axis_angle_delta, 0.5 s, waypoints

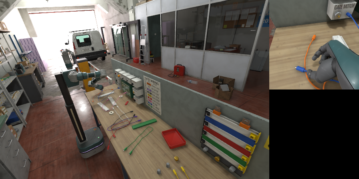R 398 130 925, 25 54 -81, 88 -47 -4, 17, tips 15 25 124, 15 69 125, 6 44 74, -10 40 66, -21 39 59. Base. Camera -1 -1808 1763, 41 80 -44, 86 -50 -11

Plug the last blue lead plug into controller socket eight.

position: 0.8 2.5 -2.7; rotation: -0.38 0.27 -0.88 1.4; gripper: 1.0; thumb: 0.1 0.6 -0.1; index: 0.0 -0.5 -0.1; middle: 0.0 0.0 -0.1; ring: 0.0 0.0 0.0; little: 0.0 0.0 0.0
base: 0.0 0.0 0.0
